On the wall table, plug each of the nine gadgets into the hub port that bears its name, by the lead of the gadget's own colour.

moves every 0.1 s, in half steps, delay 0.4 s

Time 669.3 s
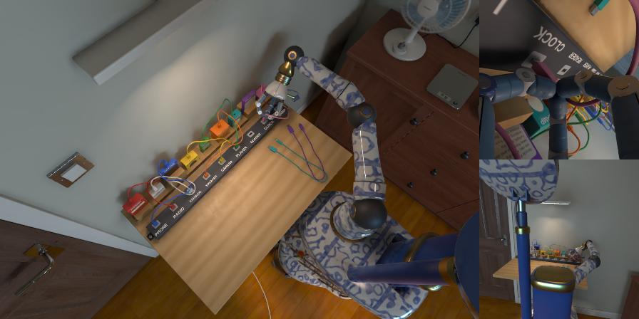C567 R531750397460567437475427437003t500488629i506504634m491505633e614720380

hold
R497518500
R499506499
R500496500
R501494499
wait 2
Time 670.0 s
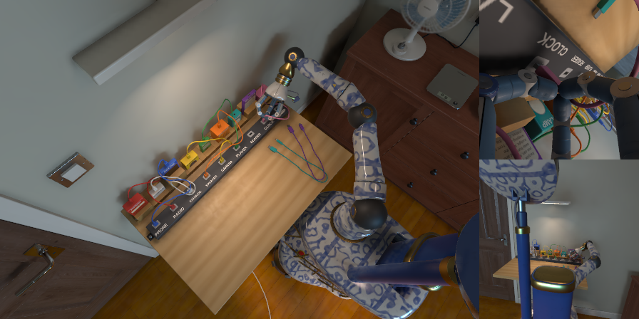C567 R531751397460567438476427437005t500489629i506505634m491509633e614720380

hold
R497512500
R496520499
R496526499
R497532500
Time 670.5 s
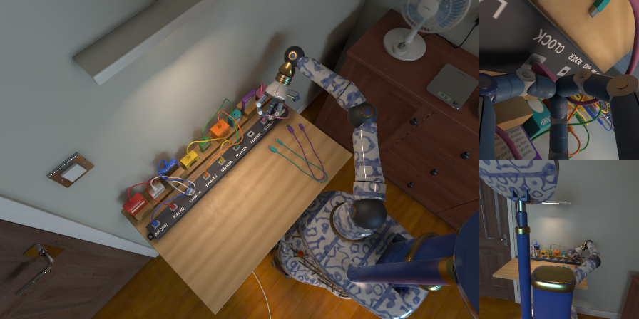C567 R531750397461567437475427437002t500488630i506501634m492504634e614719380

R494530500
R491528497
hold
R491524495
R494524494
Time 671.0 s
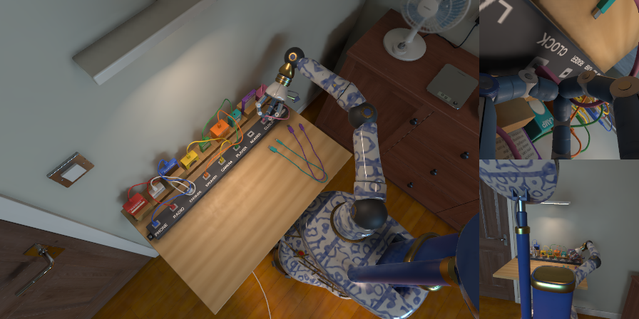C567 R531751397460567437476426437005t500490628i506506634m491510633e614720380

R498524496
R500524497
R500524500
R497524500
R494524497
hold
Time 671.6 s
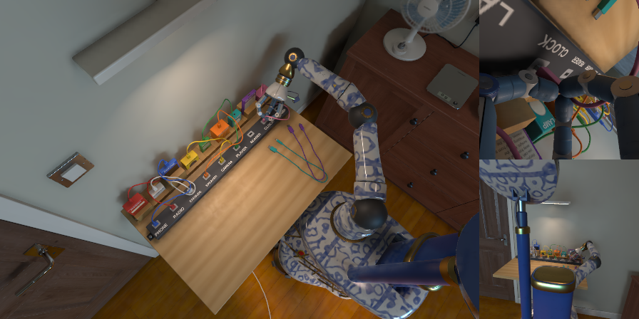C567 R531752397460567437476426437005t500490627i507505635m492510632e614720380

R494522497
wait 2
R496516499500500497500
R499508499
R500502500
R500498500
R500498500
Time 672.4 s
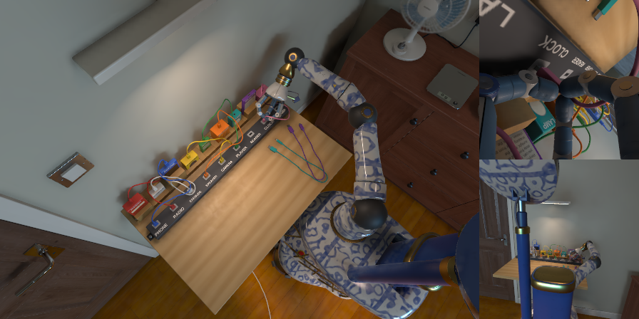C567 R531751397460567437475426437005t500490628i507505635m492511632e614720380

Rt500500501i490496493m508492495
Ri489496492m509493494
hold
Rt500501500i488496491m510493493
R499510499t500502499i487496490m511492492
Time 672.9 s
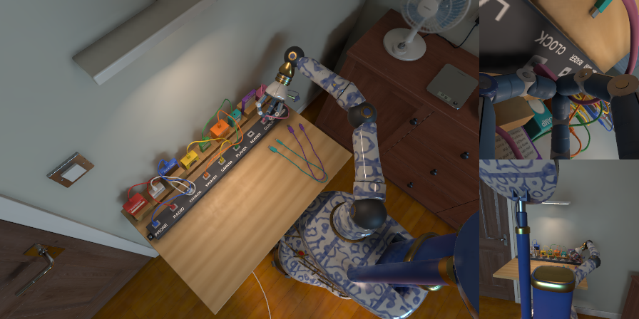C567 R531750397461567437475427437003t500488630i507501635m492506633e614719380

R494518497i486496489
R494522497t500503499i485495489m513491491
R496528499i485494488
R497532500i484493487m514490490
R496536499t500502500i483492487m514488490
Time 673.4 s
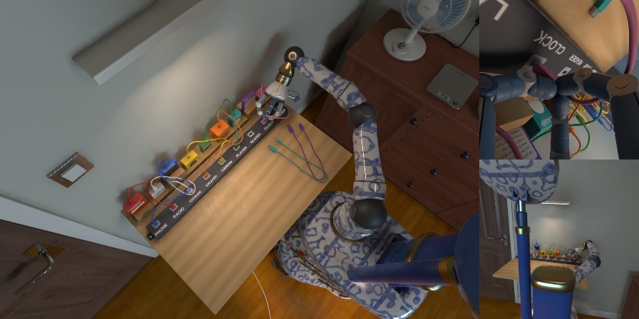C567 R531750397461567437475427437003t500489629i507501635m492506633e614719380

R493536499t500502500i483491486m515487489
R490534499
R490532496t500501500i481489485m516485489
Rt500501500i481488484m517484488
R494532494
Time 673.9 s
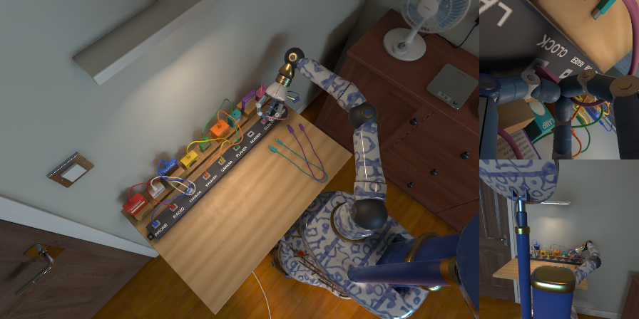C567 R531752397460567437476426437003t500493627i507505634m492510632e614720380

R497532497t500502500i479488483m518484487
R499532499
R499530501t500503500i478487482m519483486
R497530500t500503499i478486480m520483485
R494530497m520482484
Rt500504498i477486478m521482483
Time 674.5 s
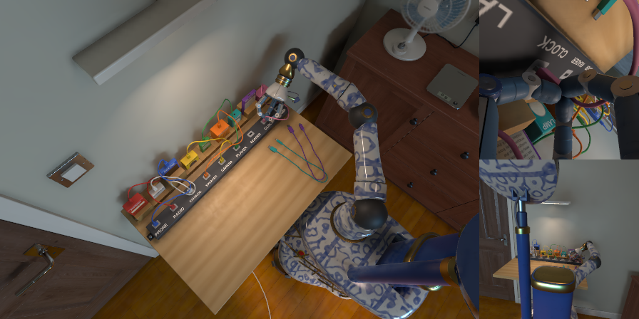C567 R531752396460567437476426437003t500493626i507505634m492511631e614720380

Ri476485478m521481483
Ri476485477m522481482
Rt500504498i475485477
R494532500t500505498i475485476m523481481
R496534504t500505497i474484475m523480480
R497538506t500506497i473484474m524480479
R497542506i473483473m524479478
R496544504t500506496i472483472m525479477
R496504504500500500500i472482471
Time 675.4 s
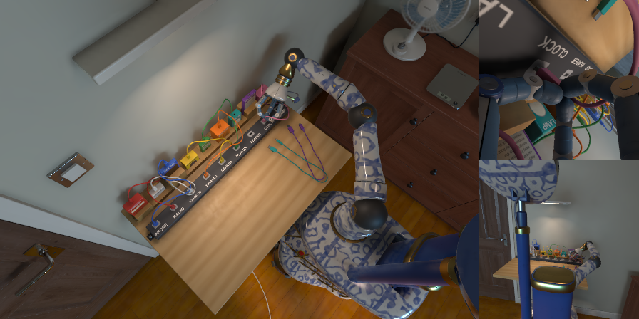C567 R531752397460567437476426437002t500495626i508505634m492511631e614721380

Ri471481470m526477476
Rt500505497i470484468m525480475
Rt500508495i468485466m525482473
Rm526482472
Ri468486465
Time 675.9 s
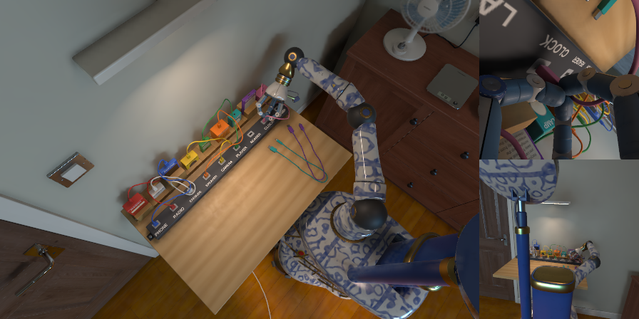C567 R531751397460566437476426438000t500495625i509502635m494507632e613720380

hold
R496512504
R496516504e497520506
R496520504t500509494e499524507
R496524504e500520506
R494528503i468485464
R492528503
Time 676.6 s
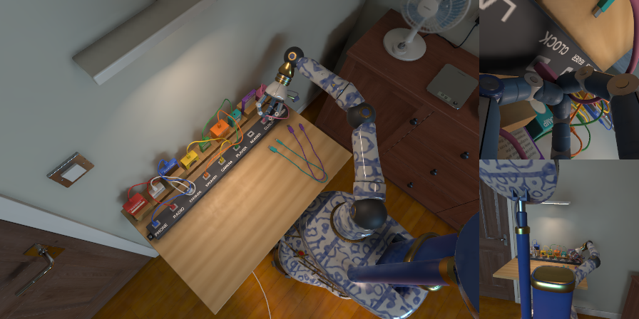C567 R531751397460566437476426437000t500495626i509501636m495506632e613721381

R490528504
R492528503m526481471
R494528500
hold
hold
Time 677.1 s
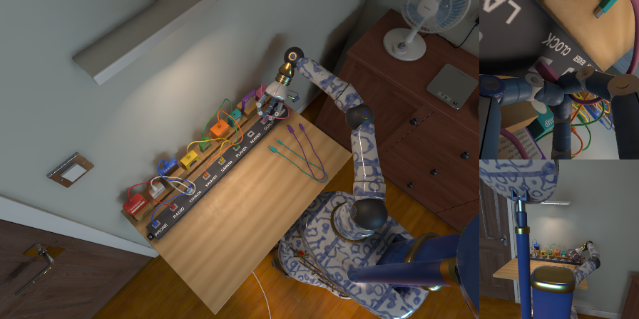C567 R531752398460566437476426438000t500496626i509502636m494507633e612723381

R497516500
R501506501
R501504501
Rt500509494
Rm526482471
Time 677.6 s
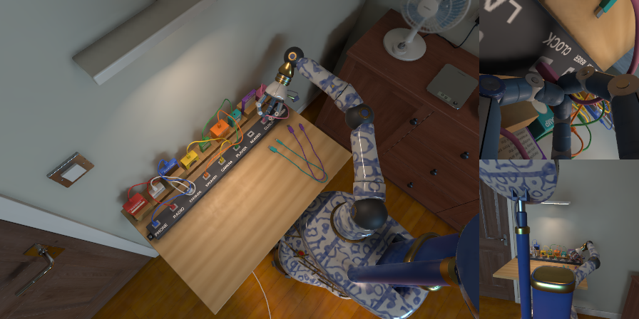C567 R531752398460566437476426438000t500496626i509502636m494507633e612723381

Ri467486464
Ri469486466
R500508503t500502498i477491476m517487481
R500510500t500489504i498502491m498498494
Rt500479506i514512496m483507499
R504506504t500479508i517514497m480509500
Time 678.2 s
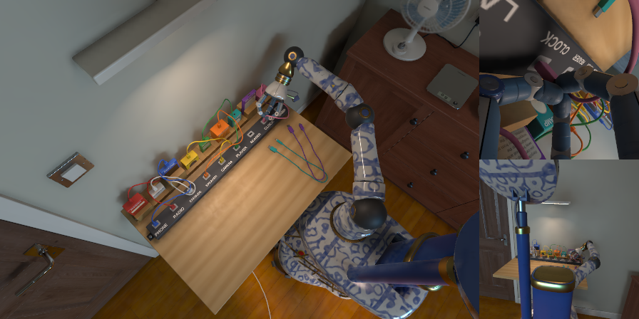C567 R531751398460566437476426438000t500495626i509500636m495506633e613722381

R519488512t500483506i518515500m480509502
R540474519507500501500t500489504i514511500m491504502
R567470511533494506500t500492502i510508500
R585474493564486511500t500499500i493496497m509495496
R587482478584480511500t500511495i479487490m519489488e649428446
R579494473589476505500t500520490i470481481m526485480e639436431
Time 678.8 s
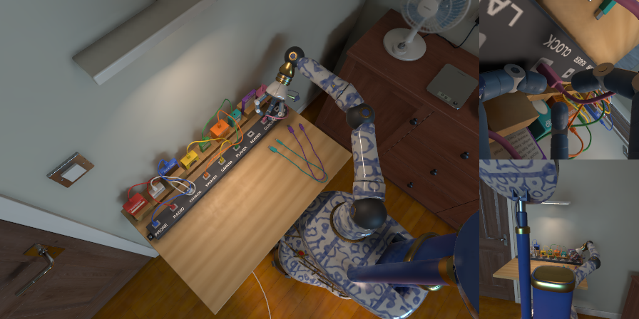C567 R532751398460567437476426437034t500476632i522512632m478513632e614722381

R571504469590472498500t500499500i503501503m494504503e620440421
R567512465589472491500t500493503i513507509e601444414
R566520463587470481500e583444411
R564528462583472474500e566446408
R559536465572476472500m497502502e544452420
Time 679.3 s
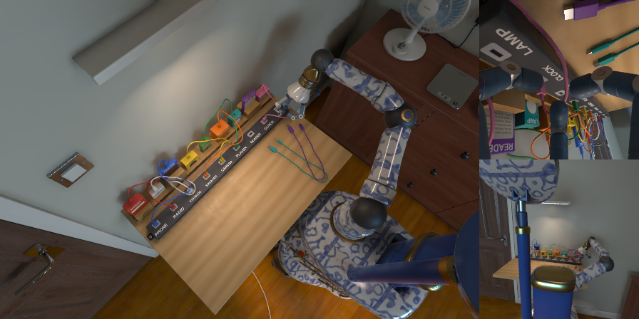C567 R552747398461589476490470405014t500479630i511507624m490505623e644708370

R549542469557480472500e524462437
R532544478539486479500
R517538488522492488500
R507524496
hold
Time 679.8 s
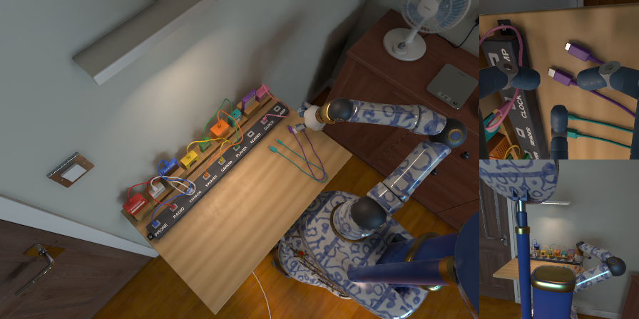C567 R571753390476587543520548414039t500472633i524514633m476514632e665691344

hold
hold
R495502517499492499500t500507500i496498500m504497500
R489504529499484499500
R491510524499486499500i495497500m505497500
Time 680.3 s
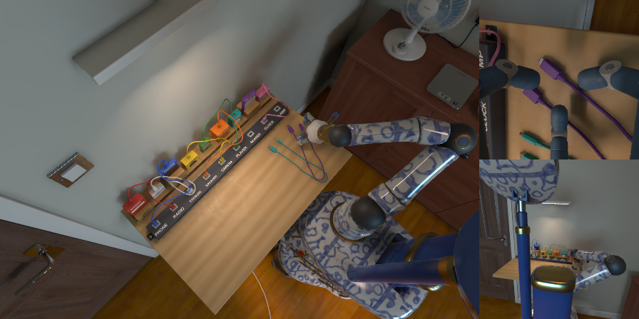C567 R574759388480582554528558423039t500472633i524514633m476514633e665690342

R496514510t500503500i495497500m505497500
R499516501t500502500i496497500m505497500
R500516500t500502500i495497500m505497500
R501514499t500503500i495497500m505497500
R500514497t500504500i495498500m505497500
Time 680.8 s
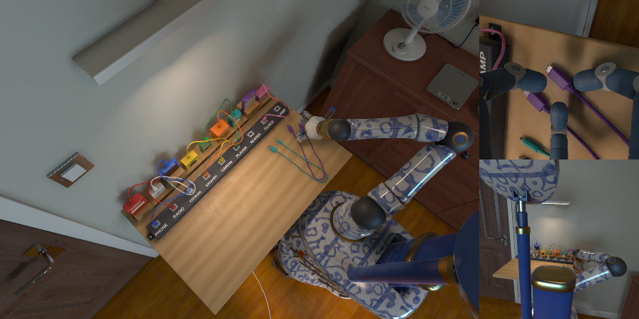C567 R572761393477582551535557425027t500479633i519511633m481511633e665693345

R501510496t500504500i495498500m505497500
R501508496t500504500i495498500m505497500
Rt500504500i495498500m505498500
R501508499t500505500i495499500m505499500
R501508499t500505500i495499500m506499500
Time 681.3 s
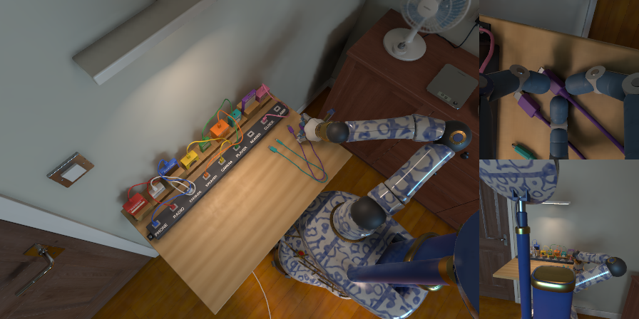C567 R573765392477582552535557425014t500483633i513506633m487506633e665693346

R503508497t500500499i499502500m502502500
Rt500504497i494499496m506499496
hold
Rm506500496
R500506500i493500496m507500495
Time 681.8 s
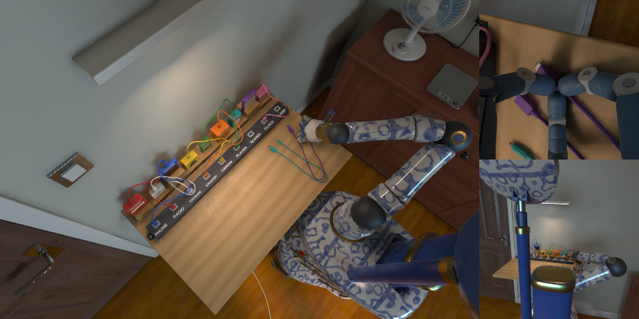C567 R573765391476582552535557425005t500487634i509503633m491503634e665693346

R500498500
R501486499t500503499i492499494m509499494
R501472499t500503499i491498494m509498493
R500462500t500504498i491497493m510497493e507496490
R499456501t500504498i490496493m510496493e507496490
R500456500i489496492m511496492e505494489
R500472500t500504498i488495492m512495492
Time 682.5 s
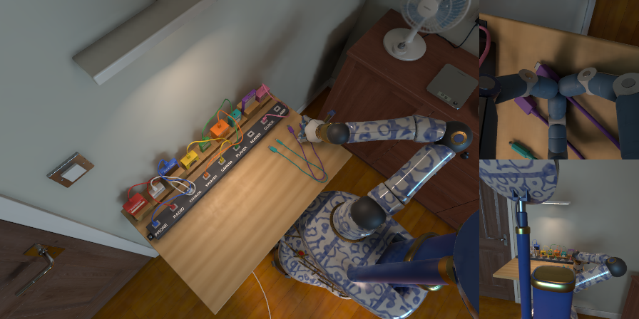C567 R573763391477582551535557425002t500491630i509503632m492503633e666692344

Rt500505497i488495491m513495491
Ri487495490m513495490
Rt500506496i486494489m514494489
hold
Rt500507496i485493488m516493488
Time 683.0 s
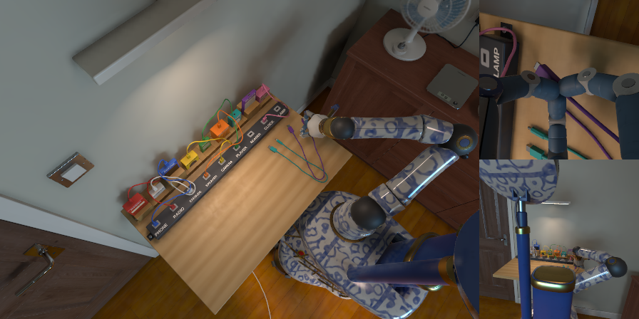C567 R573754391477582552535557425001t500492630i509503633m492502633e667691342

hold
Rt500508495i483493486m517493486
Rt500509494i482492485m518492485
hold
Rt500510493i481491484m519491483
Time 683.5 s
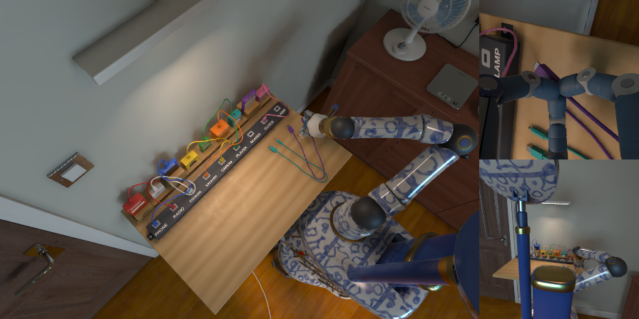C567 R573754391477582552535557425001t500492630i509503633m492502633e667691342

hold
Rt500511493i480491482m520490482
Rt500511492i479490481m521490481
hold
Rt500512491i478489479m522489479
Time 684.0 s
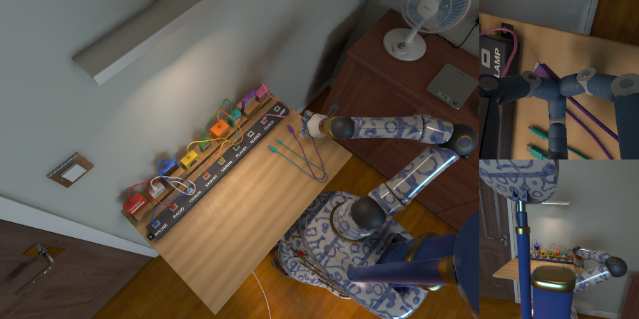C567 R573754391477582552535557425000t500492630i508503633m492502633e667691342

Rt500513490i478489478m523489478
hold
R501498501t500514490i477489477m524488477
R503498506t500514489i476488476m524488476 B499502500
R504500510t500515488i476488475m525488475 B498505500
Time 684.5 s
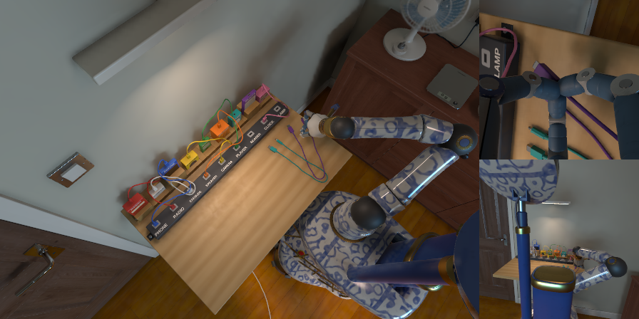C567 R573754391477582552535557425000t500493631i508503633m492503633e667691342

R505500513i475487474m526487474 B497508500
R506500517 B496509500
R509500522t500516487i474487472m527487472 B495511500
R510500527 B495513500
R509498528t500517486i473486470m528486470 B495514500
R509498528 B495514500
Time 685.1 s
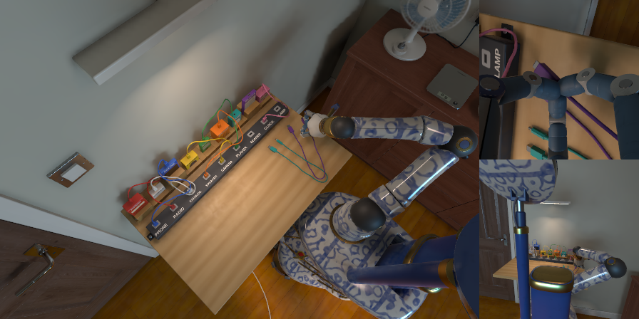C567 R573754391476582551535557425000t500493631i508503634m492503634e666692340

R512498528 B494514500
R512500528 B494515500
R510500527 B494514500
R508500527 B495513500
R508498524501500501500 B495512500
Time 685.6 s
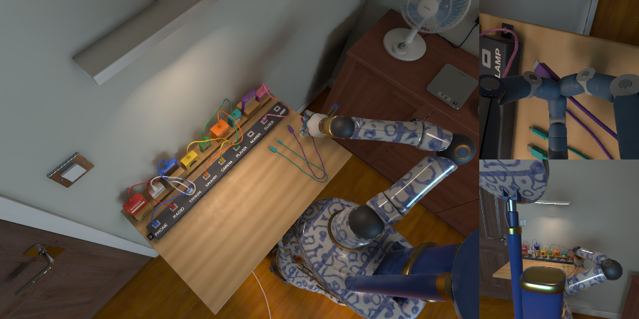C567 R573754391477583551535556425000t500493631i508503634m492503634e665694333

R507500518 B496510500
R507500515 B497508500
R505500513 B498506500
R502500507
hold
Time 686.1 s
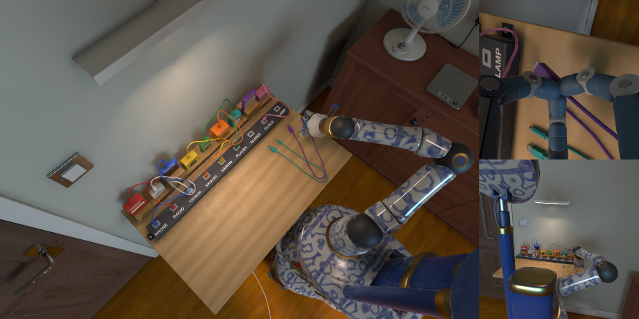C567 R573754391476582552535557425000t500493631i508503634m492503634e663696328

hold
hold
R500468497504498504500
R501434493507494510500
R500400483516488521500
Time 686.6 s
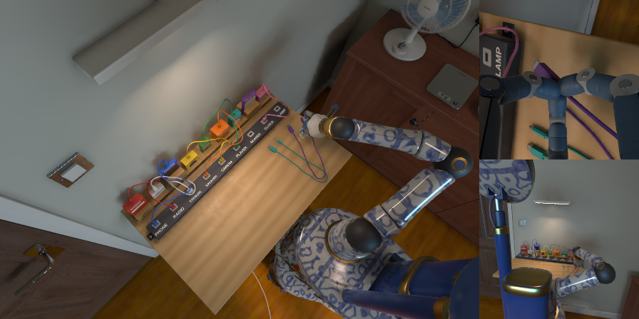C567 R573754391476582552535557426000t500493631i508503634m492503634e662697326

R498378473525482532500e560538449
R498368465532480539500e565560452
R496370460533478543500
R495374459535476545500
R493372458538476544500
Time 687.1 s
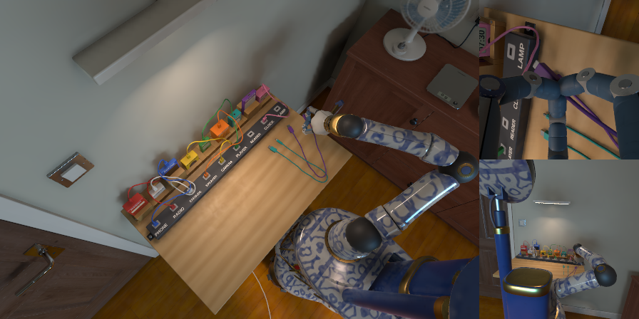C567 R572739389465575557532566433000t500493631i508503634m492503634e670699318

R495372456538476544500
R492374456538476544500
R492374456538478542500
R491372455538480542500
R489372456535480539500e500508506
